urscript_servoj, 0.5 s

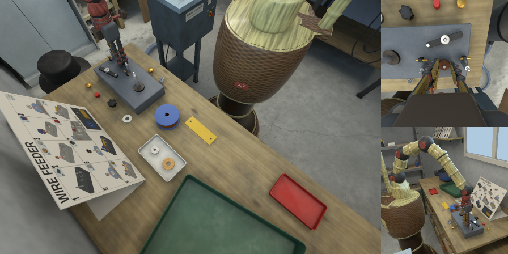R joints 61 29 36 80 0 34 -43, 324 -529 851, 0 0 -100, -32 -95 0, 30. Torso joints 268. Camera 748 3 1438, -40 -17 -90, -43 90 2
servoj([1.0664, 0.5142, 0.6314, 1.3912, 0.0040, 0.5973, -0.7425])
rq_move(197)
set_torso([0.268])

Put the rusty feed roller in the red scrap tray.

servoj([1.0675, 0.5176, 0.6306, 1.3884, 0.0034, 0.5989, -0.7429])
rq_move(209)
